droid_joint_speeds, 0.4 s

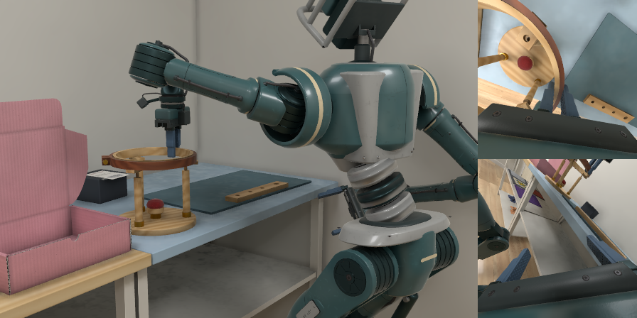R joints -45 24 3 121 -73 52 -152, 238 -128 766, 44 88 -19, 62 -14 77, 110. L joints 127 58 -124 109 -73 83 71, 426 290 972, 0 0 -100, 46 -89 0, 14. Torso joints 339. Base. Camera -899 1139 1240, 76 -62 -18, -63 -78 0

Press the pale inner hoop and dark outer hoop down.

[0.00, 0.00, 0.00, 0.00, 0.00, 0.00, 0.00, 0.00, -0.05, 0.01, -0.02, 0.01, -0.05, -0.05, 0.01, 1.00, 0.000, 0.000, 0.000, 0.000]
